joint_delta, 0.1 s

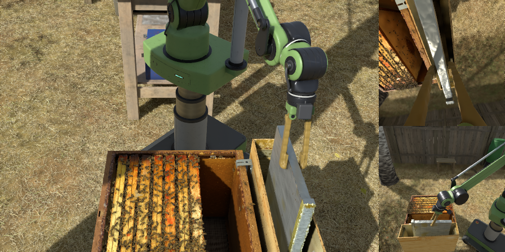R joints -64 31 119 -7 73 20, 437 736 972, 22 21 -95, -70 71 -1, 31. Torso joints 189. Camera 1196 1056 1733, -57 -51 -64, -68 73 2

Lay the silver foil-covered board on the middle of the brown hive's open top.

R500500500500500500490
